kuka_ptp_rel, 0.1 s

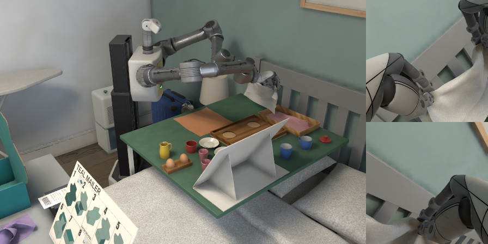R joints 100 70 -94 90 -133 21 -114, 803 -223 212, 58 18 -79, 76 24 61, 0, tips 17 43 134, 25 53 135, 9 53 136, -11 51 132. L joints 114 25 -96 101 56 -91 119, 689 -94 208, 39 11 -91, -88 -25 -41, 0, tips 20 -56 129, 27 -66 137, 5 -58 134, -11 -56 131. Torso joints 554. Base. Camera 449 -2114 978, -8 88 -47, 100 8 -1

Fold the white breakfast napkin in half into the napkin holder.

R: PTP_REL {A1 1.17, A2 -0.27, A3 -2.68, A4 -2.22, A5 2.71, A6 -2.61, A7 -1.94}
R: GRIP(0.4)
L: PTP_REL {A1 -0.16, A2 -1.34, A3 0.06, A4 -2.36, A5 -0.01, A6 0.54, A7 -0.85}
